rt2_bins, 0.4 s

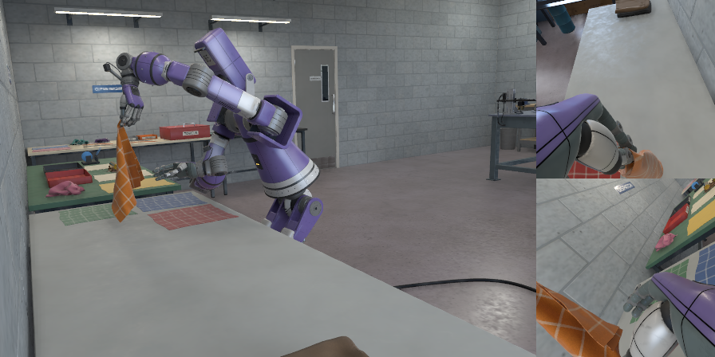R 454 -11 990, 97 19 -14, 19 -98 0, 72, tips 15 3 125, 21 91 125, 4 90 125, -13 91 121. L 578 -6 1194, 37 -25 -90, 30 -88 37, 0, tips 15 -47 123, 21 -53 127, 3 -45 124, -13 -47 122. Base. Camera 908 1641 1257, -48 -86 -18, -87 49 -5

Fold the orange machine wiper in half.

0 151 125 128 128 126 112 91 128 134 128 128 122 128 128 125 128 128 126 128 128 128 128 128 128 128 255 128 128 128 128 128 128 128 128 128 128 128 128 128 128 128
